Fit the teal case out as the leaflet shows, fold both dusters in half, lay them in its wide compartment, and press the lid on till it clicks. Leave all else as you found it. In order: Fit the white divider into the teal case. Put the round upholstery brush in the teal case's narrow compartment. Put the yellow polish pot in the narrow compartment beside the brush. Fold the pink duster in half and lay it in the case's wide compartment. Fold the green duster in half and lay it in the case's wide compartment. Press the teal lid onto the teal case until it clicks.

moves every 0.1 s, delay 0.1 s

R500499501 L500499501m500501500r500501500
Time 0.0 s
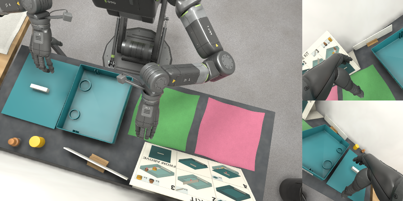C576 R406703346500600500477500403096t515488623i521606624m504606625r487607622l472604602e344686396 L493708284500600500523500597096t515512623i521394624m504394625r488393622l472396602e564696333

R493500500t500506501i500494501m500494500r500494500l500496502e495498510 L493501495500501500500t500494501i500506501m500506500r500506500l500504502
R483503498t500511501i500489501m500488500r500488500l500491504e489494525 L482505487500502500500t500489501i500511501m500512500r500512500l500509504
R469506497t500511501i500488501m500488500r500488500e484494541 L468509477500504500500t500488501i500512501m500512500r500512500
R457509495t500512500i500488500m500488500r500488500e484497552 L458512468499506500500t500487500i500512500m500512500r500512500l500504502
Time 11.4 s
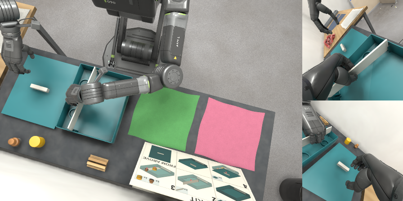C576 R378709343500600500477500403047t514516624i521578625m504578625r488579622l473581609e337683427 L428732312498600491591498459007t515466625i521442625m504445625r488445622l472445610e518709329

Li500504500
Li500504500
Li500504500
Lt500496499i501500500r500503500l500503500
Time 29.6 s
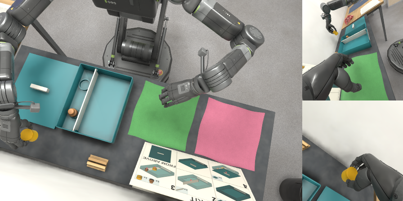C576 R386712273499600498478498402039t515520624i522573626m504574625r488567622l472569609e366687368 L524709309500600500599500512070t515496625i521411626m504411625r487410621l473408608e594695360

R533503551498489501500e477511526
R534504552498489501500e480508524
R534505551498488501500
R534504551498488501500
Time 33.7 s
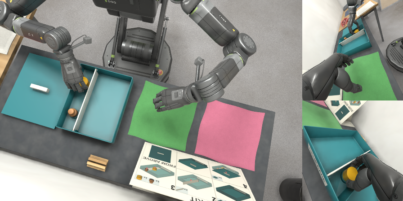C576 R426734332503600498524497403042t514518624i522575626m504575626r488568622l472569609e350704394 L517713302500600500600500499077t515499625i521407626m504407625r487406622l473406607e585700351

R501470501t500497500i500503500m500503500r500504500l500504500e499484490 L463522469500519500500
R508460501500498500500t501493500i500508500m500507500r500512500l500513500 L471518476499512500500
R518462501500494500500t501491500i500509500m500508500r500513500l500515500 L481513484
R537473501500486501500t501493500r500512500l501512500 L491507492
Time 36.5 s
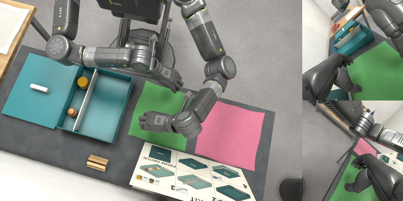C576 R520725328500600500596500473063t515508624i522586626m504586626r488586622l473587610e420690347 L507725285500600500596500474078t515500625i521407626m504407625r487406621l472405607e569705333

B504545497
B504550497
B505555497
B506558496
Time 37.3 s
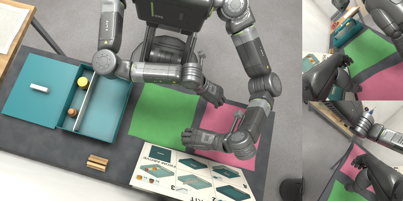C576 R563725311500600500596500471063t515508624i522586626m504586626r488586622l473587610e461690333 L549725268500600500596500472078t515500625i521407626m504407625r487406621l472405607e610705317

B505554496
B505549496
B504544497
B503539498
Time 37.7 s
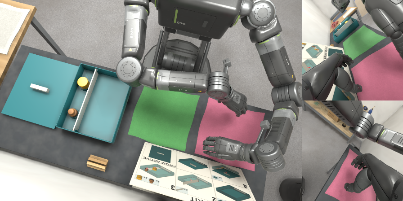C576 R584725303500600500595500470063t515508624i522586626m504586626r488586622l473587610e482690326 L569725260500600500596500471078t515500625i521407626m504407625r487406621l472405607e631705307

B503531498
B503523498
B502515499
B500507499
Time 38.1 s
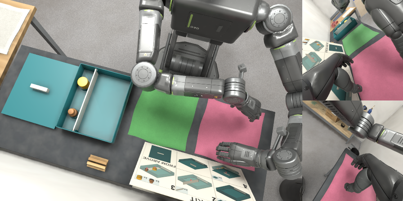C576 R595725298500600500595500470063t515508624i522586626m504586626r488586622l473587610e495690321 L580725256500600500595500470078t515500625i521407626m504407625r487406621l472405607e644705301

hold
hold
hold
hold
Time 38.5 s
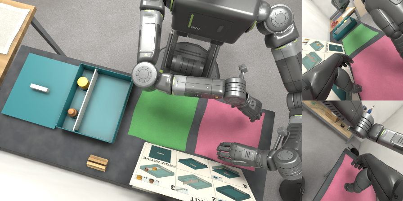C576 R595724298500600500595500469063t515508624i522586626m504586626r488586622l473587610e497690321 L580725256500600500595500470078t515500625i521407626m504407625r487406621l472405607e646705301

hold
hold
hold
R499510501t500498500i499502500m500502500r500502500l500502499e499499500 L499510501
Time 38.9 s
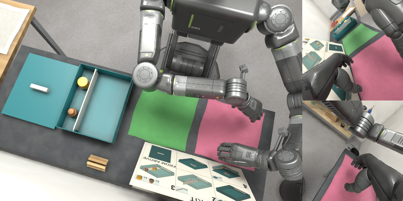C576 R596725298500600500595500470063t515508624i522586626m504586626r488586622l473587610e497690321 L581725255500600500595500470078t515500625i521407626m504407625r487406621l472405607e646705301

R499522501t500493500i499507500m500507500r500508500l500506498e498500500 L499522501
R499531501t500492500i500507500m500507500e498507501 L499531501500501500500
R499533501l500503499e499514502 L499532501
R500530501t500498500l500502499 L499529501
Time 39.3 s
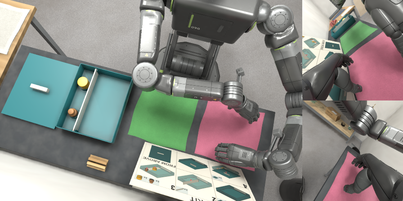C576 R596734298500600500595500469076t515501624i521592626m504592626r487593622l473593608e496690321 L581734255500600500595500469078t515500625i521407626m504407625r487406621l472405607e646708302

R500524501 L500524501
R500516502l500501500 L500516501
R499510501l500501500 L499510501
R499505501m500501500 L499504501
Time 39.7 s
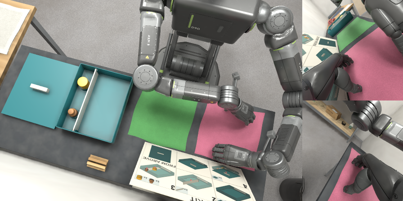C576 R596743298500600500595500470077t515500624i521593626m504592625r487593622l472595607e496696322 L581743255499600500595501469078t515500625i521407626m505407625r487406621l472405607e647713304

Lt500497500i500502500m499501500r500504500l500504502
L500504501t500491500i499505500m499502500r500506500l500505502
Rt501500500i500501499m501502500 Lt500485500i499507500m500504500l500505502
Lt500487501r500504500l500503501
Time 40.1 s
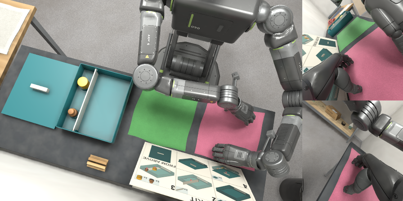C576 R596743298501600500595499469077t514500624i521593626m504592625r487593622l472595607e496696322 L581743255499600500595501469077t515500624i521409625m504408625r487411621l472409609e646713304

Lt500491500m500505500r500504500l500503500
Lt500494500i500503500l500503500
R498504501t500507500i500493500m500494501r500495500l500495502 Lt501485500i500507500m500507500
Rt500512500i500487500m500488500r500490500l500490502 Lt502470498i500516500m500511500r500502500l500502500
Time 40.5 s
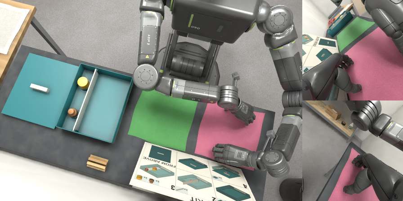C576 R596743298500600500595499469078t515500624i521593625m504592625r487593622l472595607e496696322 L581743255499600500595501469072t515497624i521411625m504410625r487415621l473413609e646713304

R498503500t500513500i500486500r500489500l500489502 L501504502t503456492i500523498m500515499r500502500
Rt500502500i500487500m500500501r500489500l500489500 Lt503458490i500523497m500514498r500505500l500504500
Ri500487500r500488500l500489500 L500504502t503467488i500525495m500516498r500509500l500509500
R498504500500501501500i500488500r500488500l500489500 Li500526494m500515498r500514500l500513500
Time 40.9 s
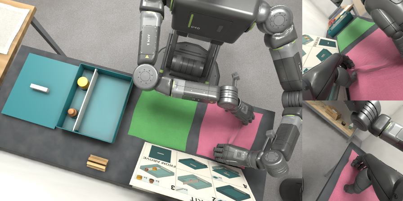C576 R596743298501600500595499470065t515504624i521580625m504587625r487580622l473580609e496696322 L580743256499600500595501469015t518455617i521425625m504426623r488419621l473417609e646713304

Rt500510501i500496500m500498500r500500499l500502500 Lt501491497i499522495m500513499r500515500l500514500
Rt501527498i499489498m500492499 Lt500493498i499518495m500510498r500513500l500512500
R497504501t503542493i499481496m500488498l500505500 Lt501492497i499518495m500509498r500509500l500509500
Rt504545489i499478495m500488498r500501500 Lt501490496i500519494m500510498r500506500l500507500
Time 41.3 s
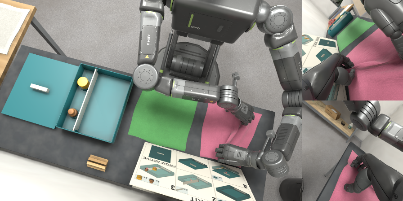C576 R596743298500600500595500469055t515509624i521574625m504583625r487577621l472579609e496696322 L580743256499600500595501469000t518449615i520437624m504437623r487436622l472434609e646713305

Rt504542487i499482495m500487498r500494500l500494500 Lt501491496i500518494r500504500
Rt502523490i500486496m500486498r500488500l500488500 Lt500493498i500517495r500504500l500503500
Rt501513495i500487497m500487499r500488500l500488500 Lt500497500i499515496m500507498r500504500l500503500
Rt501513495i500485496m500489499r500491500l500491500 Lt499503503i499512497m500506499
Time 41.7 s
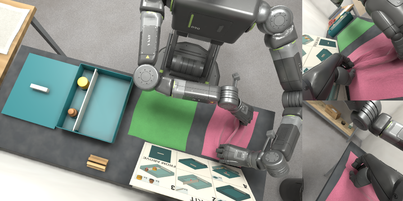C576 R596744297500600499595500469002t517546617i521559622m504568622r487569621l472571610e497697322 L580743256498600500595502469000t518449616i521437625m504439625r487441622l472440609e646713305

Rt501515494i499483495m500493500r500493500l500493500 Lt498506504i500510498m500505499r500503500l500503500
Ri499482494m500494500r500493500l500493500 Lt498508505i500508498
Rt501513494i499482494r500494500l500494500 Lt498508504i500506499m501503499r500502500l500502500
Rt500509497i500484496m500497500r500495500l501495500 Lt498507503r500502500l500502500
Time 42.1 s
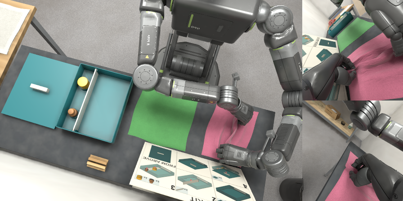C576 R596743297501600499595499469000t517546618i521558624m504559623r487559621l472561610e496696322 L580743256498600500595501469000t517455620i521439625m504442625r487444622l472443609e646713305

Rt500503500i500488497m500499501r500496500l501496500 Lt499507502i500504499
Rt499499501i500490498r500496500l500497500 Lm500501500r500502500
Rt498498502i499492498r500496500l500497500 Lt499504501
Rt499496502m500500501 Lt499507502i500499500m500494501r500492499l500491500
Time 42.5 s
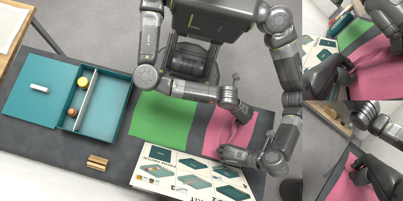C576 R596743297501600499595499469000t517543621i521556626m504558624r487554622l472556610e496696322 L580743256498600500595502469007t516463623i521438626m504443624r487447622l472445609e646713305

Rt499495502i499495499m500501501l500498500 Li500498500r500490500
Ri500495499r500499500 Lt500504501r500491500l501493500
Rt500497501i500496499r500499500l500498499 L502504501l500497500
R499499501500500500500t500498501 L499499501500500500500t500504501
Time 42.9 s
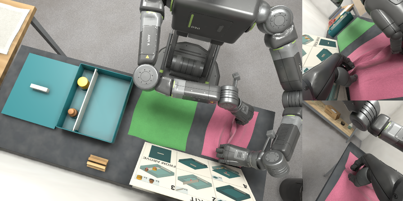C576 R596743297501600499595499469004t515538623i521555626m504559625r487552622l472554610e496696322 L580743256498600500595501469014t515466624i521437625m504438625r487437622l473436609e646713305

Lt500505501
hold
Rm500499500r500499500 Lt500505500
hold
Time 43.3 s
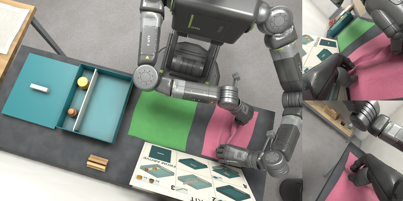C576 R596743297501600500595499469005t515536624i521553625m504559625r487551622l472552609e496697322 L580743256498600500595502469016t515468624i521437625m504437625r487437622l472435609e646713305

hold
Lt499502501i500501500
Rt500499500i500499500
R499501501 L501501501500500499500
R498504502500500501500 L503504501500500498500t500501500
R497504502 L503505500t500501500
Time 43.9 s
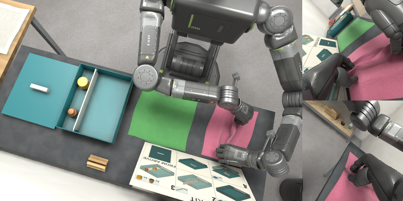C576 R596743297501600499595499469004t515536624i521552625m504558625r487550622l472552609e496696322 L580743256499600500595501469018t515470625i521438625m504437625r487437622l472435609e647713305

hold
L502505501
hold
hold
Rt500499501 Lt500501501
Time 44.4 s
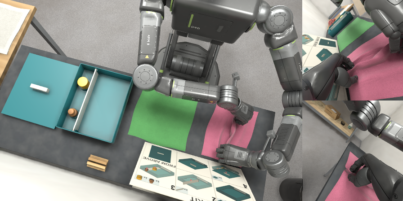C576 R596743297501600499595499469005t515536624i521553625m504558625r487550622l472552609e496696322 L581743256499600500595501469018t515469625i521436626m504437625r487437622l472435609e646713304

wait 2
Rr500499500l500499500 Lt500501500i500503499
hold
Rt500499500
Rt500502499i500496499m500499500 Lt500496500i500502500m500504500r500504500l500505500
R499505502t500507498i500494498m500498500 L501505500t500495500i500501500m500505500r500505500l500506500
Rt501513496i500491497m500496499 Lm500505500r500506500l501506500
Rt501515495i499490497m500496499 Lt500494500m500506500r500506500l501506500
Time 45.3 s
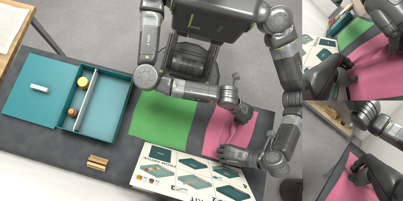C576 R596743297501600499595499469003t515537624i521552625m504557625r487549622l472551609e496696322 L581743255499600500595501469016t515468625i521435626m504439626r487440622l472439610e647713304

Rr500499500l500499500 Lt500493499m500501499r500506500l500506500
Rt501515494i499489496m500498499 Lt500492499r500506500l500506500
Rm500498499r500498500l500498500 Lt500493499i500501500m500502499l500505500
Ri500489496 Lt501490497i500504499m500503499r500498500l500497500
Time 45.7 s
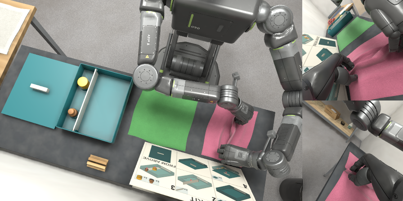C576 R596743297501600499595499469000t515538624i520551626m504553624r487549622l472551609e496696322 L581743255500600500595500469012t515465625i521436626m504441625r487447622l472446610e647713304

Lt501484495i500508498m500505499
Lt502479492i499511497m500506498
R498505503501499501500t502516494 Lt501486494m500504499
L501505501
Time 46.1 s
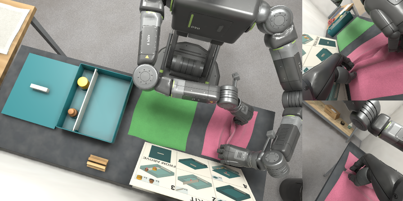C576 R596743297501600499595499468000t515538624i522551626m504552623r487547622l472549609e496696322 L581743255500600500595500469000t516456623i521440625m504443624r487445622l472444610e646713304

L501505501r500501500
hold
hold
R499502503 L501502501
R499498503 L501498501
